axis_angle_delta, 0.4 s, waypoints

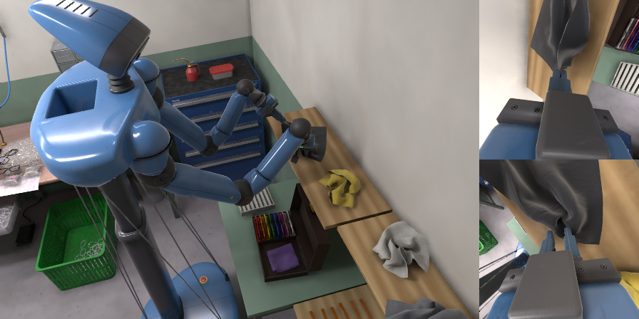R 634 -1 493, 21 43 -88, 90 -44 0, 22. L 616 195 527, 64 -26 -72, -75 1 -66, 2. Base. Camera 201 -1064 1463, 12 75 -66, 97 -24 -9

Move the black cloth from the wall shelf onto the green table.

right position: 0.0 0.0 -1.0; rotation: 0.21 -0.90 0.38 0.1
left position: 0.0 0.0 0.0; rotation: -0.66 0.05 0.75 0.1; gripper: 0.1
base: 0.0 0.0 0.0
